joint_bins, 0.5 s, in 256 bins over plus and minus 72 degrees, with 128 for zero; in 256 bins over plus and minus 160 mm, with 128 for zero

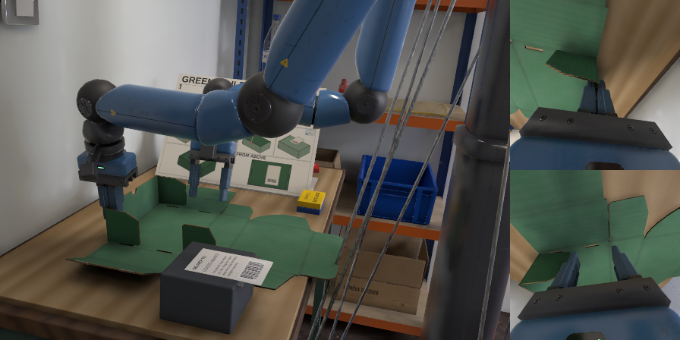R joints -7 -1 95 17 -93 -83, 421 -113 57, -2 28 -96, -100 -1 2, 60. L joints -11 20 70 11 -88 -79, 545 84 65, 0 -19 -98, 100 1 0, 7. Torso joints 786. Base. Camera 85 902 437, 21 -93 -28, -97 -24 7

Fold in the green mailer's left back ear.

139 126 130 108 109 118 0 131 127 133 133 124 125 0 128 128 128 128
